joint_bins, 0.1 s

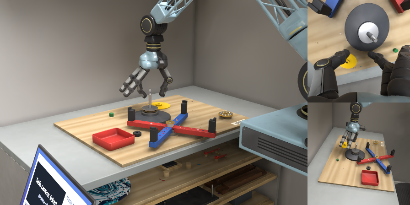R joints -2 39 7 92 -5 49 -60, 780 82 108, 0 1 -100, 34 94 1, 54, tips 0 -39 176, 30 121 161, 0 38 178, -30 124 157. Torso joints 535. Camera -524 1038 559, 77 -57 -29, -59 -81 0

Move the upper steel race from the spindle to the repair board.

125 124 129 133 128 127 132 77 128 131 127 128 128 128 128 122 126 128 127 129 128
